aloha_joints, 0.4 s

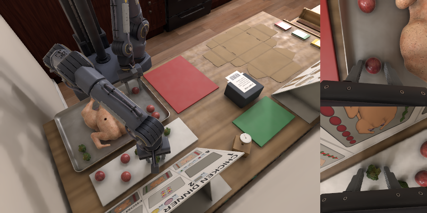R joints -15 68 -7 42 -13 75 39, 654 -81 24, 0 0 -100, -38 -93 0, 47. L joints -67 32 -27 135 -26 19 55, 296 30 20, 23 -5 -97, -18 -98 0, 49. Torso joints 491. Base. Camera 904 -173 742, -50 28 -82, 56 82 -7
[-1.164, 0.550, -0.468, 2.360, -0.447, 0.339, 0.956, 0.45, -0.269, 1.190, -0.125, 0.728, -0.234, 1.312, 0.677, 0.42, 0.491, 0.000, 0.000, 0.000]

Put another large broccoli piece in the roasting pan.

[-1.164, 0.550, -0.468, 2.360, -0.447, 0.339, 0.956, 0.45, -0.267, 1.183, -0.124, 0.744, -0.233, 1.295, 0.677, 0.37, 0.491, 0.000, 0.000, 0.000]
